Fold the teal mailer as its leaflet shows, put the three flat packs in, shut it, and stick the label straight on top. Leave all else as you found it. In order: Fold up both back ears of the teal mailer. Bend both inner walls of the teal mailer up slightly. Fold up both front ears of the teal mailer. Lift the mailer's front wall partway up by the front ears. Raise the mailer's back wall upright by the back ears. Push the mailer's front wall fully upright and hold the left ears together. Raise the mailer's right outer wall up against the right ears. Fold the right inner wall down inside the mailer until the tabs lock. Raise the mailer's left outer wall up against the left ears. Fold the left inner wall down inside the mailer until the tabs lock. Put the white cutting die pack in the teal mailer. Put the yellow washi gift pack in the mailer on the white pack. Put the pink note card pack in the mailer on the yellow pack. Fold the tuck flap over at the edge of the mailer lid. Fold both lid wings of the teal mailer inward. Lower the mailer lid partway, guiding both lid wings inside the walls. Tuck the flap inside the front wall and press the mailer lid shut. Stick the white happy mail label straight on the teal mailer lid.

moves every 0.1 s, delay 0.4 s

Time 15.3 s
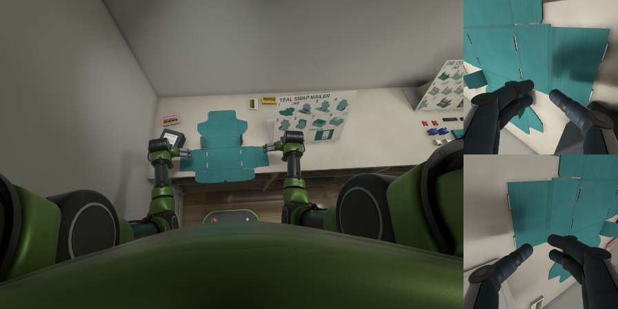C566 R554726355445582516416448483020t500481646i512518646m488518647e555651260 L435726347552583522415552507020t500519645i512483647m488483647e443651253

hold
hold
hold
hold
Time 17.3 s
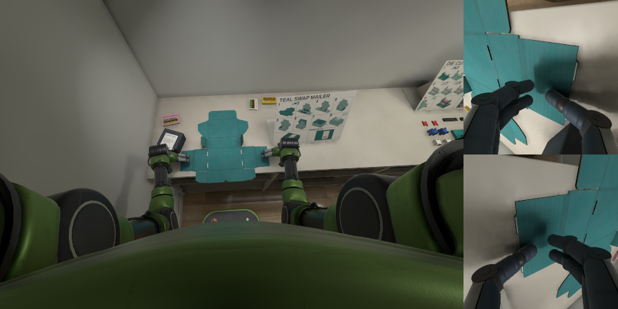C566 R551736353446583515416448484015t500486644i512518646m488518647e556651262 L434736347551583521414552506014t500514644i512483647m488483647e443651256

Lt500511504
Rt500487504 Lt500512504
Rt500487504
Rt500486504 Lt500513504
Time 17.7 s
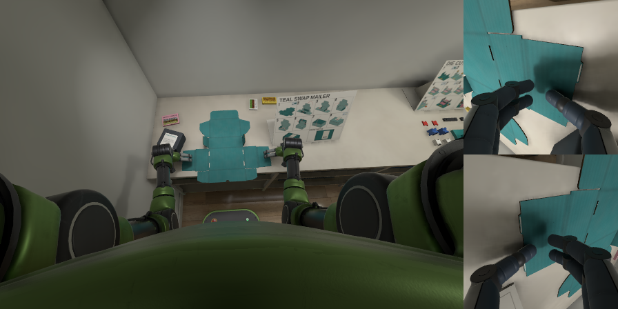C566 R554736354446583515416448484016t500485644i512518646m488518647e556651263 L437736347551583521414551506015t500515644i512483647m488483647e443651256

Rt500485504 L506496504501502497500t500514503
Rt500485504 L513485512502503492500
Rt500484504 L522477527504504487500t500514503
Rt500484504 L529474542507505483500t500508502
Rt500483504 L533477550509505483500t500495499
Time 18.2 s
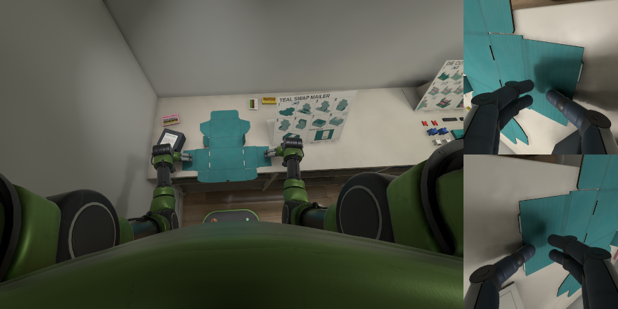C566 R554736354446583515416448484017t500484644i512518646m488518647e556651263 L437735348552583521415552506017t500517645i512483647m488483647e443651256

L535484551509504484500t500490498
Rt500482504 L536489545508504487500
Rt500481504 L537493537507503490500
L538494525505501495500
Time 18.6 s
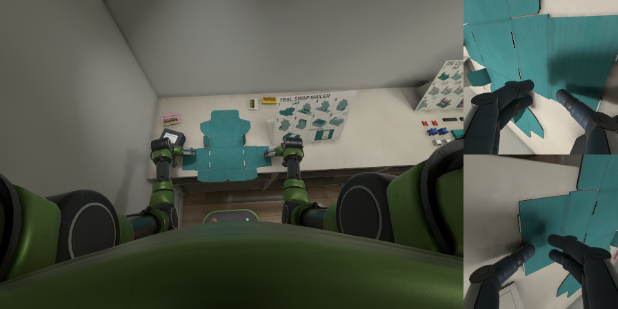C566 R554735353446583515416448484017t500484644i512518646m488518647e556651262 L446728358565572523424564514029t500529648i512483647m488483647e441650263

Rt500481504 L540495514503500500500t500499499
Rt500480505 L541496506501497507500
L543499503500495513500
Rt500479505 L542505502499494516500
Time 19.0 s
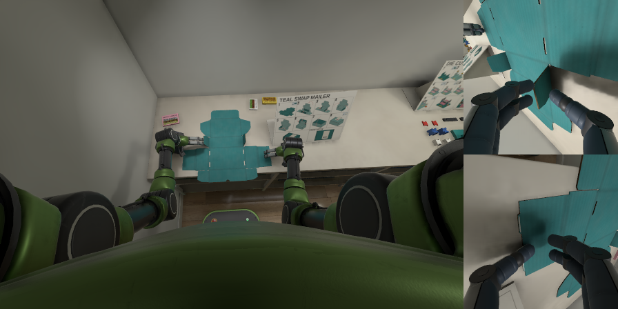C566 R554735353446583515416448484018t500483645i512518646m488518647e556651262 L457725371575562526434572522020t500520646i512483647m488483647e441648273

Rt500479504 L540511503499494517500
L533516502500494515500
L526518502500496512500t500499500
Rt500478504 L519519501500497508500
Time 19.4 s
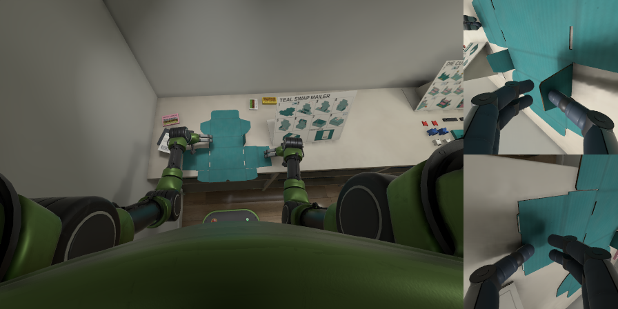C566 R554735353446583515416448484018t500483645i512518646m488518647e556651262 L470725373566569529425564519020t500520645i512483647m488483647e445649272

L514519501500498505500
L507508500500499503500
L498494499
Rt500477503 L489482498t500500501
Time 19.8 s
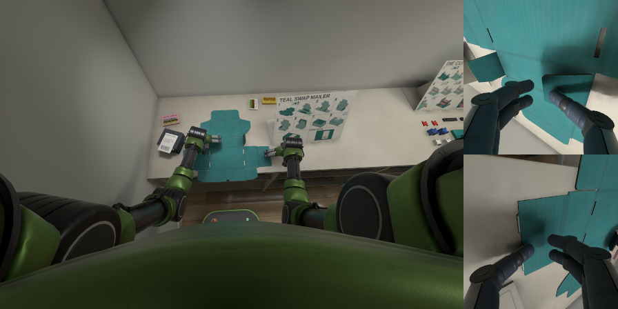C566 R554735353446583515416448484018t500482645i512518646m488518647e556651262 L479731374554578532416552514019t500519645i512483647m488483647e449648275

L480475498
L473475498t500501501
Rt500476504 L468477498
L461480497t500501500
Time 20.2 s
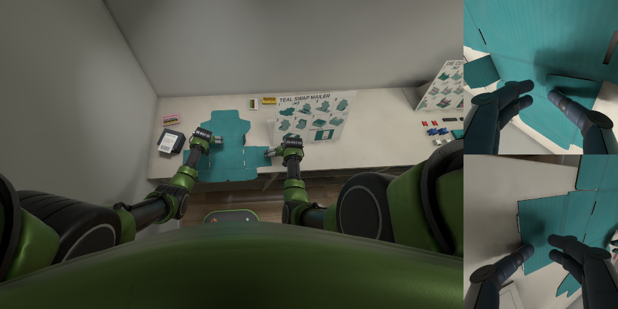C566 R554735353446583515416448484018t500483645i512518646m488518647e556651262 L480732374552579532415550514019t500518645i512483647m488483647e450647276

L455482495
R502502499 L451489484498500500500
R504498499 L450495471496500500500
R508497499t500476503 L451501459494500500500
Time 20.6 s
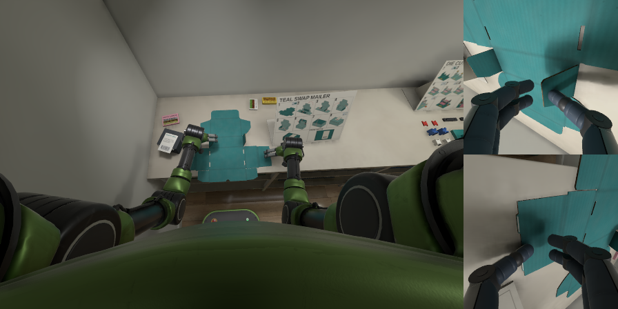C566 R554735354446583515416448484019t500482645i512518646m488518647e556651263 L470723374552579532415550514019t500519646i512483647m488483647e447649270

R514500499 L452504452493500500500
R514502498t500483502 L453506450493500500500
Rt500487502 L453507449493500500500
Rt500490502 L456512456494500500500
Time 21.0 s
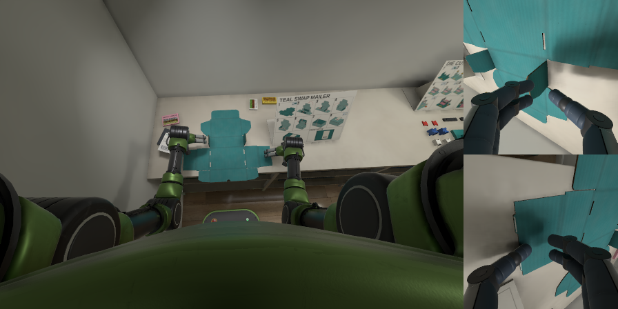C566 R555734354446583515416448484024t500477647i512518646m488518647e556651262 L455721368552580530415551512020t500519646i512483647m488483647e444650266

Rt500498501 L461520466495500500500
Rt500500501 L469528481
Rt500502500 L476533492
R501503498t500503499 L484527499499500501500
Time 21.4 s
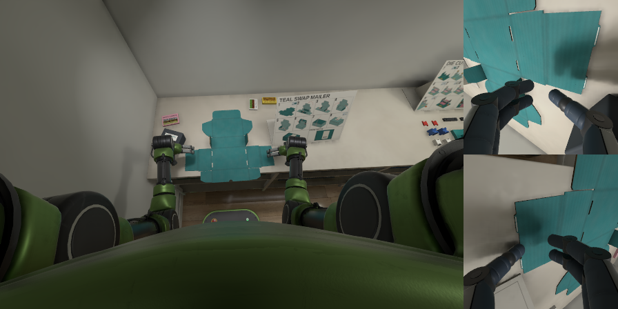C566 R558733354446583515416448484031t500470648i512518646m488518647e556651262 L438723350552582523415552508020t500519646i512483647m488483647e443651254

Rt500504499
Rt500504499 L497507500
Rt500504499
Rt500504499
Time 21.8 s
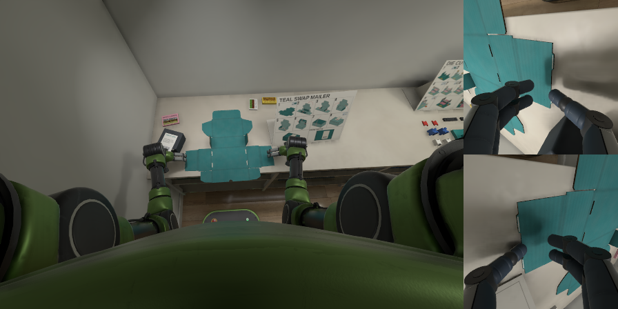C566 R558734353446583515416449484027t500474647i512518646m488518647e556651262 L429733346553582521415553507020t500519646i512483647m488483647e442651255

Rt500504499
hold
hold
hold
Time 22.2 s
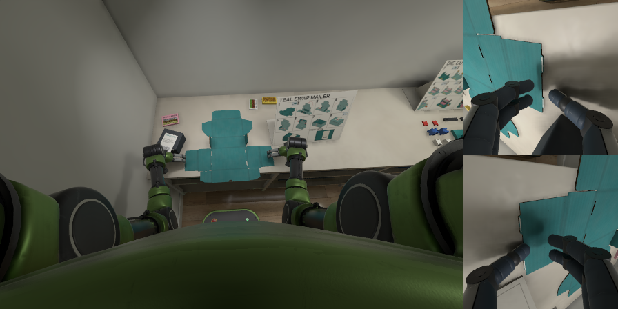C566 R558734353446583514416448484023t500478646i512518646m488518647e556651262 L428735346552583521415552506020t500519646i512483647m488483647e442651256

R505501500 L505501500
R509503500 L511503501
R505504500 L515504501
R497504500 L516504501
R491501500 L514502501
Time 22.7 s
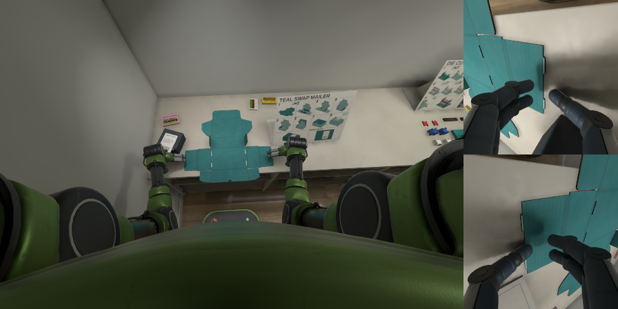C566 R558734353446583514416448484020t500481646i512518646m488518647e556651262 L428735346552583521415552506020t500519646i512483647m488483647e442651256

R489499499 L512500500
R491496498 L508496500t500501500
R494494499 L506494499
R495491499 L505491500
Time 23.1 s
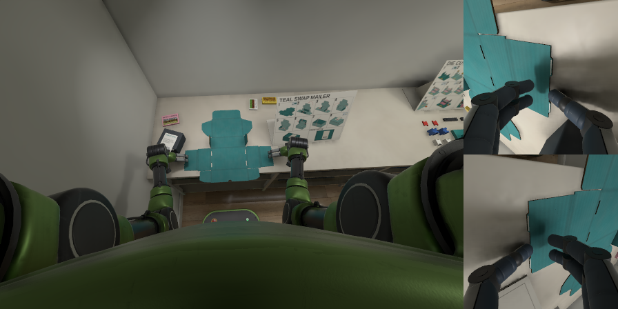C566 R559736353446583514416448484019t500482645i512518646m488518647e556651263 L432736346552583521415552506019t500518646i512483647m488483647e442651256

R496488499t500505499 L504488499t500495499
R495485498t500507499 L504485499t500493498
R494483498t500509498 L505483499t500492498
R492482498t500510498 L508482499t500491498
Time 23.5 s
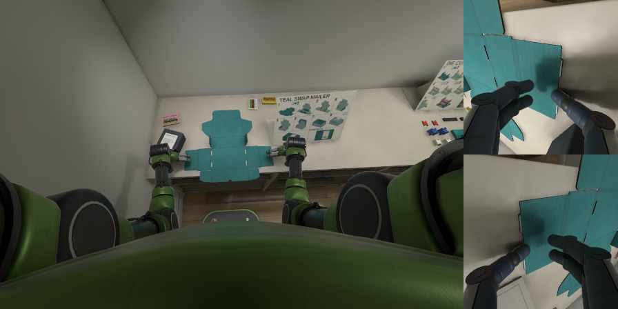C566 R557735353447583515416449484025t500476646i512518646m488518647e556651263 L434735347551583521414551506024t500523646i512483647m488483647e442651256

R489481498t500511497 L511481500t500490497
R485480498t500512497 L514480500t500489497
R482480498t500513497 L518480500t500488497
R479481497t500513497 L521481500t500488497
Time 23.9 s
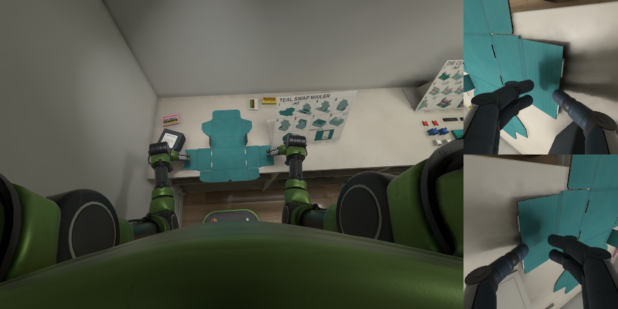C566 R557729353447584515415449484026t500475647i512518646m488518647e555651260 L435730347551583521414551506025t500525647i512483647m488483647e443651253

R478485497500500502500t500511497 L522484500
R488495497 L512494499t500493499
R501504498t500502499 L498504498t500497500
R512510500t500496501 L488510498t500503502
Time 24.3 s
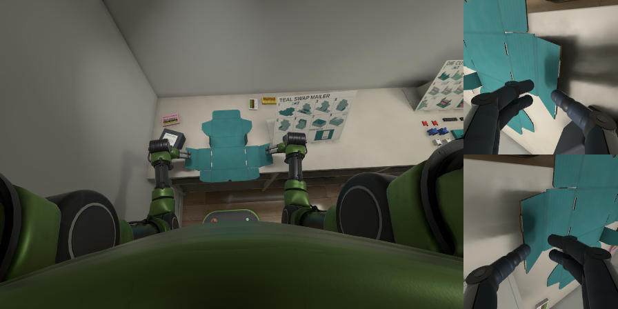C566 R553722354447584515415450484020t500481645i512518646m488518647e555651258 L438723347551584521414550506020t500520645i512483647m488483647e444651252

R516512500t500493502 L484513498t500507502
R516513500t500493502 L484513498
R515512500 L484512498t500505501
R516507499t500497501 L484507498
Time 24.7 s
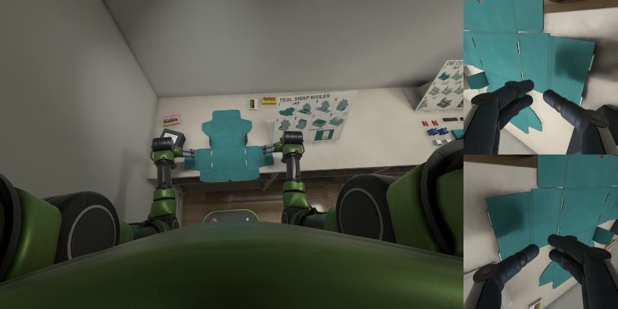C566 R550721353446583515416448484012t500489643i512518646m488518647e555651257 L442721347552583520414551506012t500511643i512483647m488483647e444651251

R516503500500500501500t500495501i500504501m500504500 L487501498
R518505501500499506500i500504500 L504495499
R519510502499497513500t500496500 L525490501500500499500
R520515502499496518500 L547486502
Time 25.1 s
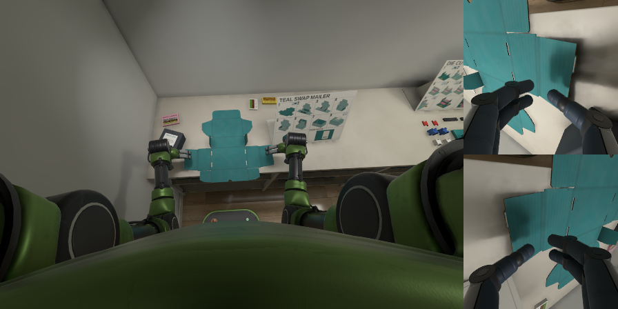C566 R555725353446583515416448484019t500482645i512518646m488518647e555651259 L436725347552583521415552506018t500518645i512483647m488483647e443651252

R520516502499496519500 L561484503500500498500
R515511501500497514500 L569484503500500498500
L572488503
L573498503500500500500
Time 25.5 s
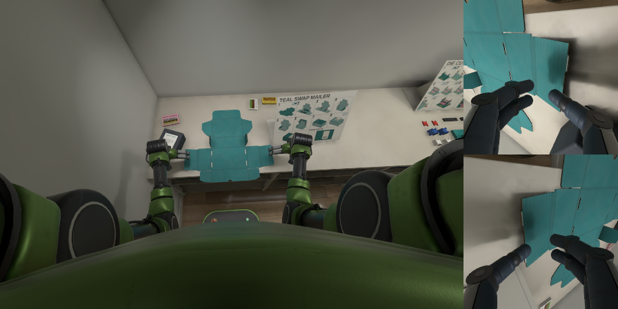C566 R561728354439578513421441483027t500477646i512521646m488521647e558651265 L439724347552583521415552506019t500519646i512483647m488483647e444651252

R500500499 L572507503500500502500
L571517503500499504500
L570522503500499506500
L568524503500499506500
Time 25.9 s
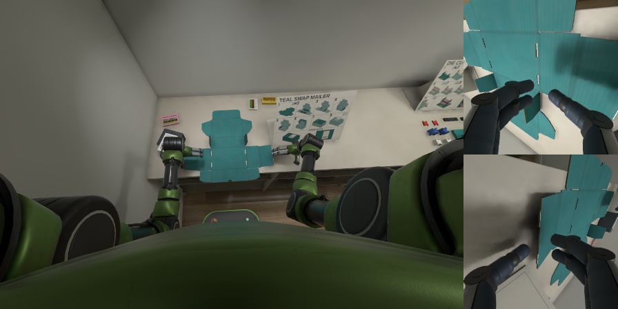C567 R564731354427568511431430481028t500477645i512522646m488522647e561650270 L460720348553582521416553506019t500519646i512483647m488483647e444651250

L563524503500499506500
L549522502500499504500
L533520500500499503500
L519519500
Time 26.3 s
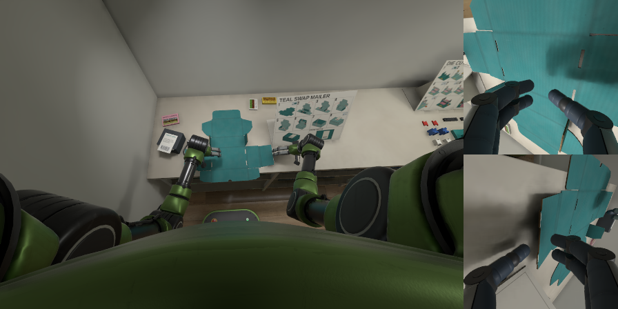C566 R565731354427568511431430481028t500477645i512522646m488522647e561650271 L483725350549585521413549505019t500519646i512483647m488483647e447651258

L511518499500500502500
L505513499500500501500
L502507499
hold
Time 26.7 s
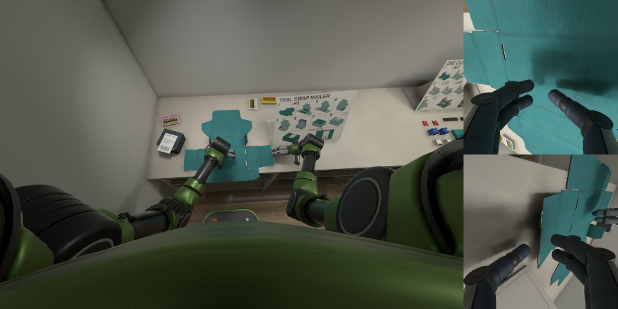C567 R564731354427568511431430481028t500477645i512522646m488522647e561650270 L498733350544587521410544504019t500519646i512483647m488483647e452649265

Lt500504502
Lt500505502
Lt500506502
R493503499t500502499i500499499m500498499 Lt500507503
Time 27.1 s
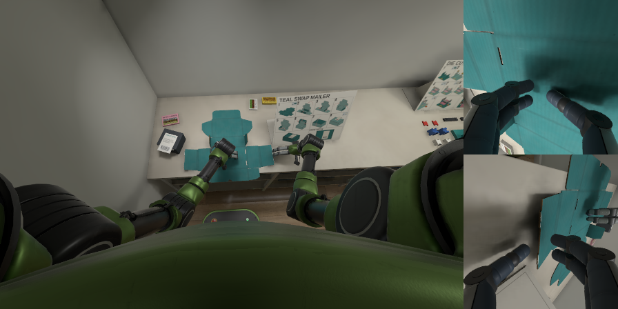C566 R565731354427568511431430481028t500477645i512522646m488522647e561650271 L500736351542588522410543504016t500516644i512483647m488483647e454649267

R481509499t500511497i500492498m500491498 Lt500508503
R468512497500501497500t500503499i500499500m500497499 Lt500508503
R459509496500501494500t500510496i500492498m500491497 Lt500509503
R456505495500502491500t500496502i500500501m500501501
R458502495501503488500t500504500i500497500m500497500 Lt500510504
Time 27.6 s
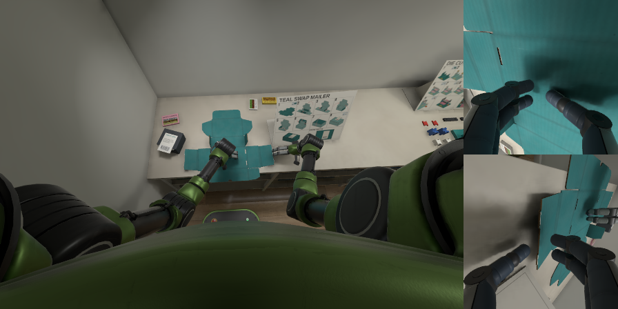C566 R563732354427568511431430481023t500479645i512520646m488520646e561650271 L500736351542588522410542504016t500516644i512483647m488483647e454649267

R466498496501503488500t500509497i500493498m500493498 Lt500510504
R475492498501502489500t500498501i500502501m500503501 Lt500511504
R482486499501502491500t500495502
R485480499501502491500t500491503 Lt500512503
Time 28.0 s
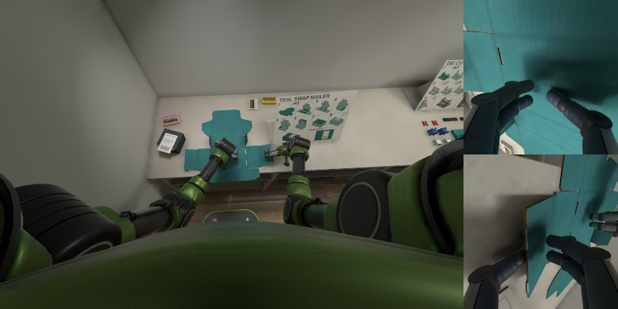C566 R551735354432573511426435482015t500483644i512516645m488515645e557650267 L501736351542588522410542504016t500516644i512483647m488483647e454649267

R486476499501502490500t500495502m500503501
R484474499501502490500t500499501
R487481499501502492500 Lt500513504
R493493500t500503499
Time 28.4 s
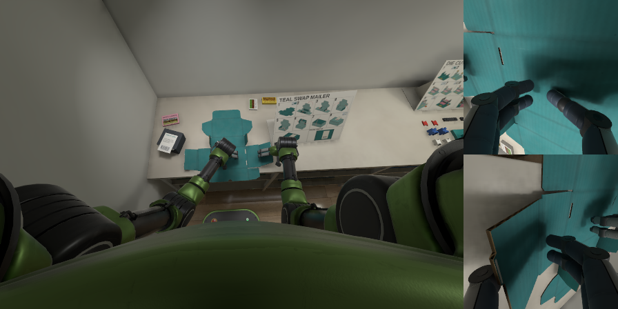C566 R544733353443581514418445484019t500481645i512516646m488516646e555651261 L501735351542588522410543504017t500517645i512483647m488483647e454649268

R504506501500500500500t500504499
R515517501499499504500t500505499 Lt500513504
R527520502499498508500t500505499 Lt500514503
R538518502499498510500t500505499
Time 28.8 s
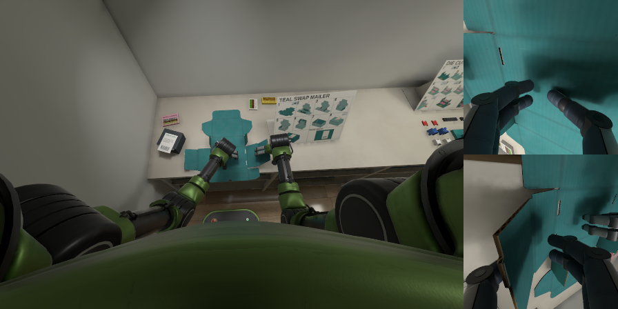C566 R539726353452586516413454485025t500476647i512518646m488518647e554651257 L501735351542588522410543504018t500517645i512483647m488483647e454649268

R547508502499498512500
R553496502500497514500t500501499
R545479502500497512500t500499500 L496498499500501498500t500519503i500495500m500495500
R527463501500498508500 L490486499500501495500t500520503
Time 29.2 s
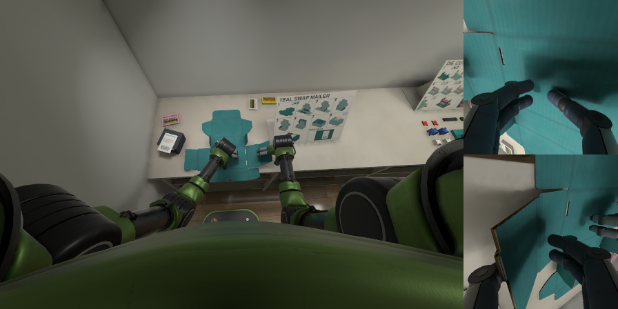C566 R546731353446583515416448484020t500481646i512518646m488518647e555651260 L501735351542588522410543504018t500518645i512483647m488483647e454649268

R499458500500499502500 L477475498500502493500t500520503i500496500m500496500
R468464497500500497500t500499500 L460469496500502491500t500515501
R444476494500501495500 L446468495501502491500t500498499
R432487493501501494500 L438472494501502491500t500488498
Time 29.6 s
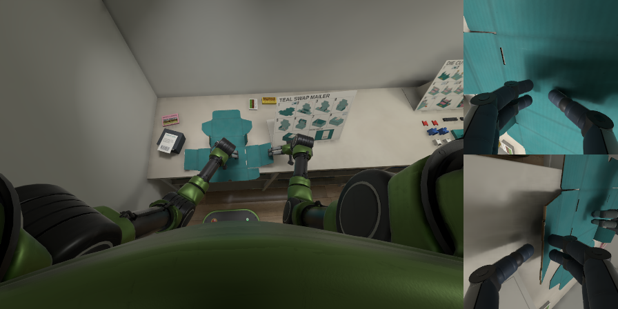C566 R560726354435575513424437482019t500482645i512518646m488518647e557651264 L500734351544587521410544504028t500525646i512480647m488480647e453649266

R428496494501502494500 L435476494501501492500t500486498
R427502495501502493500 L434478495501501493500
R428508496500502494500 L434481494501501493500
R429514495500501494500 L433485493501502493500
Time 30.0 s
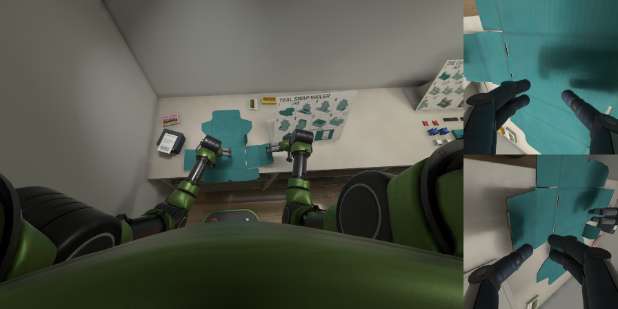C567 R550718353437577513422440483020t500481645i512518646m488518647e555651259 L488726350552583520414552506040t500535647i512478647m488478647e448651259

R430520495500501494500 L432490491501502493500
R431523494501501494500 L432495489501502493500
R433524495501501494500 L432500487501501493500
R436524495501501494500 L432504487500501493500
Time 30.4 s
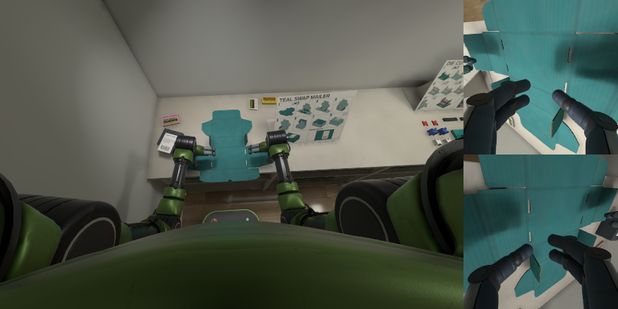C566 R524719352445582514417447484020t500481645i512518646m488518647e554651257 L465718348560578520420560508029t500524646i512478647m488478647e444651251

R446523496501501495500 L437513489500501494500
R461521497500501496500 L447529492500501495500
R476520498 L460541495501501496500
R486519498500500498500 L472545498
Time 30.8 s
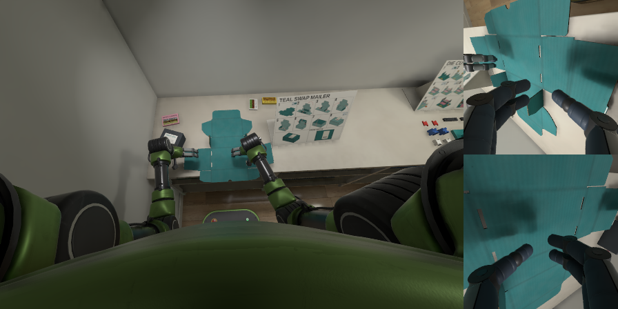C566 R505726351450585515413452485020t500481645i512518646m488518647e552651261 L446717346566573519425565509029t500524646i512478647m488478647e444651250

R493515498 L482537499
R497509498 L491523499
hold
R500504498
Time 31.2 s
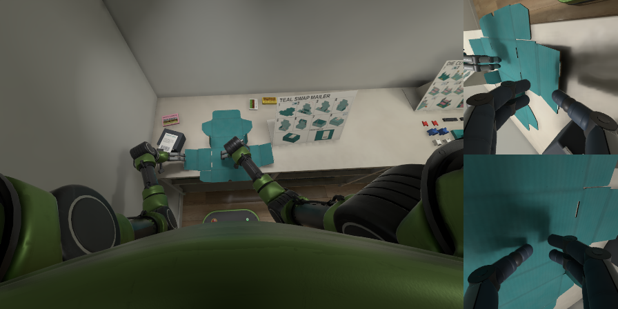C567 R492734350455588516411456486020t500481645i512518646m488518647e546650269 L429728343571568519430571511029t500524646i512478647m488478647e440651258

Rt500496502
hold
Rt500495503 L502500500t500495500i500504500m500504500
Rt500494503 L514500503t500493498i500505499m500505499
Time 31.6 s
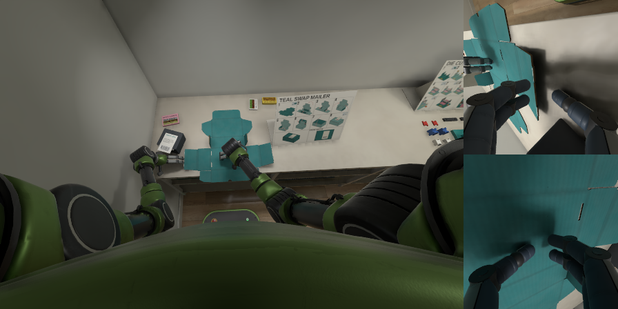C566 R491736350455588517411457485017t500484644i512518646m488518647e545650270 L426734343571568519430571511029t500524646i512478647m488478647e437650261

Rt500493503 L528501505t500497500i500503500m500503500
Rt500492503 L541501506500499503500t500493497i500506498m500506498
Rt500492503 L547501505499499507500t500487495i500511496m500511496
Rt500491503 L546501504499498511500t500501501i500500501m500500501
L540499504500497512500i500496502m500496502
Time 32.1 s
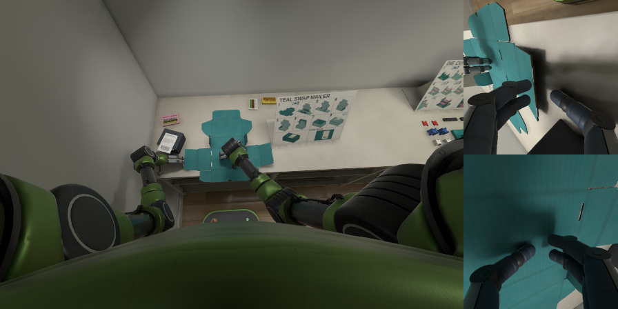C566 R491736350455588517411458485017t500484644i512518646m488518647e545649271 L428734344571568519430570511020t500519645i512481646m488481646e438650261

Rt500490503 L531496503500497512500t500509504
L523490503500497510500t500506502
Rt500489503 L517483502499498510500i500499500m500499500
L514478501499498510500
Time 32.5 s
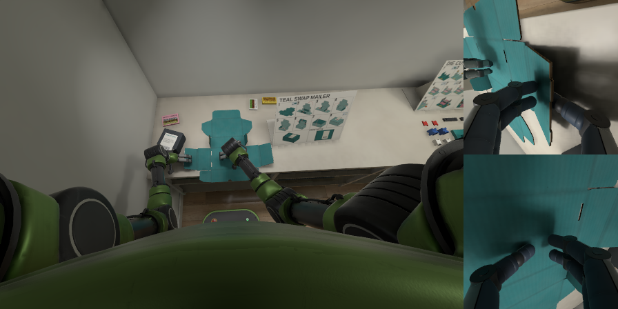C566 R491736350455588517411457485017t500484645i512518646m488518647e544649271 L442735346565574519424564509010t500514643i512486645m488486645e442651256

Rt500489503 L515475500499498510500t500499500
Rt500488504 L516476501500498509500t500497499
L511486501500499506500t500496499
L503498500t500495498
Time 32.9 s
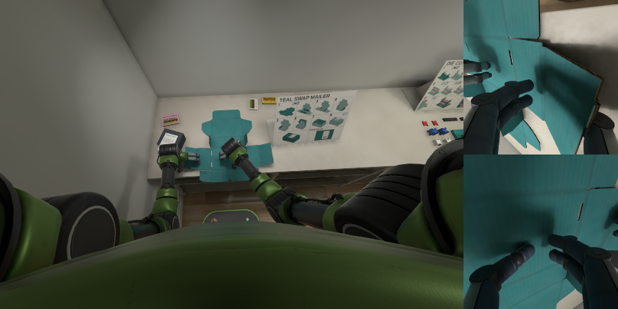C566 R491735351455588516411457485018t500483645i512518646m488518647e545649271 L449732347554581521416554506024t500523647i512482647m488482647e444651252

Rt500488503 L491512498500500498500t500494498
R502503498t500487503 L480520497500501494500
R506490498500500502500 L468520495501502491500t500495499
R513477495500499504500 L458514492501502489500
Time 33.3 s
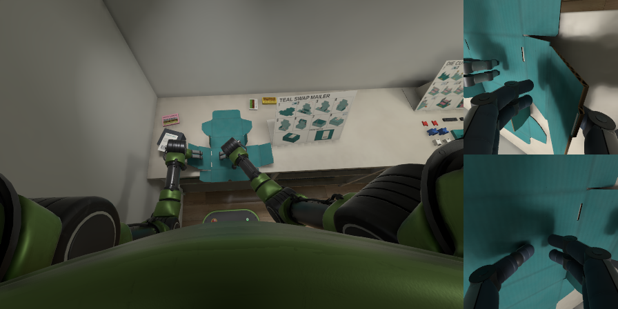C566 R491735351455588517411457485019t500482645i512518646m488518647e544649271 L453726348546586521411546505024t500523647i512482647m488482647e444651251

R527471483500499505500 L451501487501503487500t500499500
R540472468t500502500 L449490480501503486500t500501501
R550479456500499504500t500508498 L456483468t500502501
R556484452t500510497 L469484456501501496500
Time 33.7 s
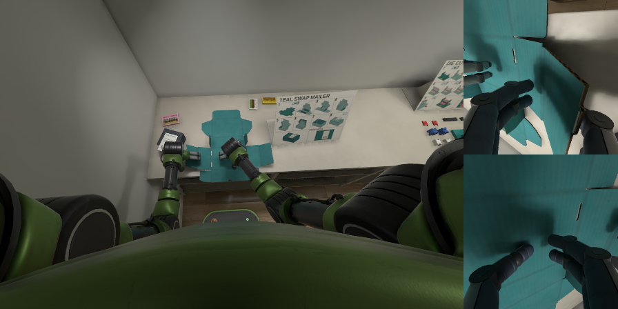C566 R491735350455588516411457485021t500480646i512518646m488518647e545650270 L448731347550584521414551505019t500518645i512482647m488482647e444651252

R561493458500499503500t500507498 L496491451500500503500t500501500
R565501465500499503500 L522500454500499507500
R568509475499499504500 L546508468499498509500
R569515483 L560512483499498509500
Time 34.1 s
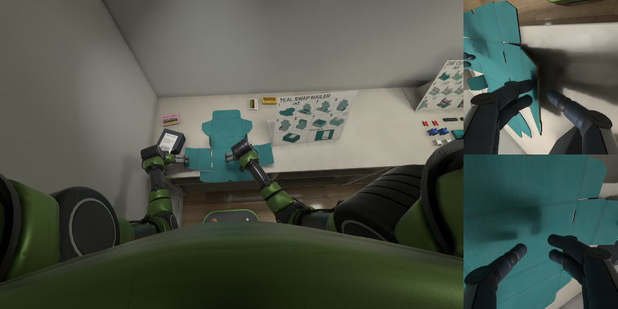C567 R504726340450585516413453485025t500476647i512518646m488518647e557651251 L431729339563575520423563508019t500518646i512482647m488482647e444651249

R562519494500500502500 L561513494500498508500
R552521502 L554512498500499506500
R534516506 L536509499
L519505499
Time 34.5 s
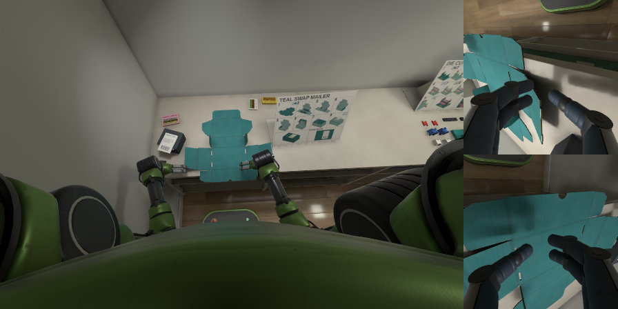C566 R524726331447583514416449484020t500481646i512518646m488518647e558649238 L437729327558579520418557507020t500519646i512482647m488482647e449650236

hold
R502501499
hold
hold
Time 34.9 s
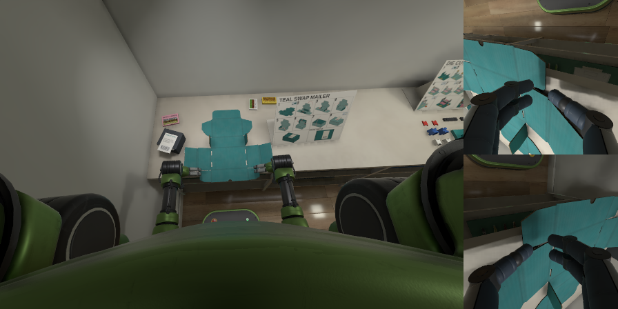C566 R540732330445583515416448484020t500481646i512518646m488518647e554650238 L453733326552583521415552506020t500519646i512482647m488482647e445650231

hold
R496505499 L503505499
R493509497 L505509499
R490510497 L508510499
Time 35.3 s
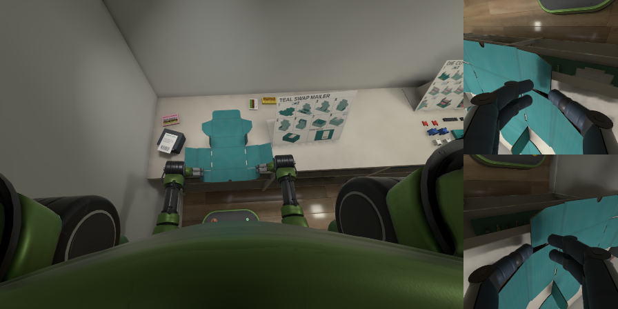C566 R541733331446583515416448484020t500481646i512518646m488518647e554650238 L454733326552583521415552506020t500519646i512482647m488482647e445650232

R489508497 L509508499
R490504497 L509504499
R491500498 L509500499
R493497498 L507497499
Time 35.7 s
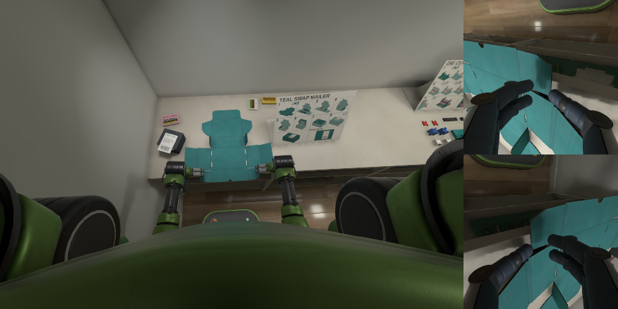C566 R540734330446583515416448484020t500481646i512518646m488518647e554650238 L455734326552583521415552506020t500519646i512482647m488482647e445650232

R494495498 L506495499
R495493499 L504493500
R496491499t500505499 L504490500t500495499
R495488499t500507498 L504487500t500493499
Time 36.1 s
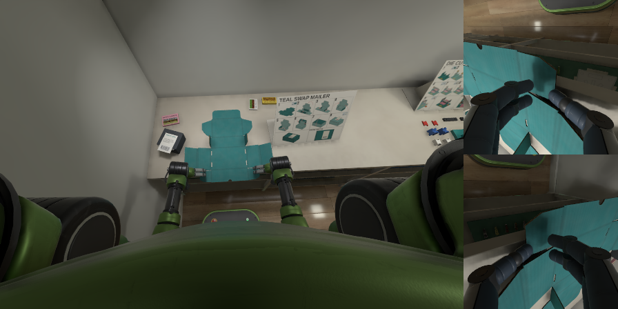C566 R537735330447583515416449484022t500479646i512518646m488518647e555650238 L457735326551583521414551506022t500521646i512482647m488482647e444650232

R494485499500500503500t500509498 L506486499500501497500t500491498
R493484499500499506500t500510497 L507484500501501494500t500490498
R491484499499498511500t500512497 L509484500501502490500t500488497
R488485499499497516500t500513496 L512485500501503485500t500486496
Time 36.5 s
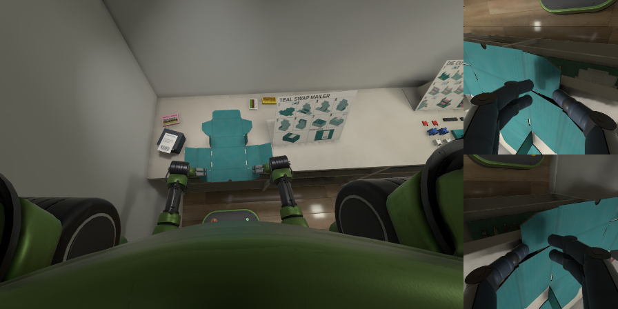C566 R536733330447583515416449484026t500475647i512518646m488518647e555649237 L458733326551583521414551506026t500525647i512482647m488482647e444650231

R484487498499496520500t500515496 L515487500501504480500t500485496
R479490498499495522500t500517496 L521490501501505477500t500483496
R474494498498495523500t500516497 L526495501501505478500t500489498i500502500m500502500
R478499497498496517500 L523501500500502488500t500504502i500501500m500501500
